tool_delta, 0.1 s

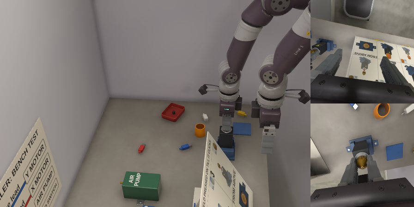R 187 953 1072, 0 100 0, 22 0 98, 26. L 254 790 829, 0 100 0, -15 0 -99, 94. Base. Camera 1088, -4 62 79, 100 7 0

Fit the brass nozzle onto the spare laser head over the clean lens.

R500500502500500500474 L500500500500500500500 B500500500
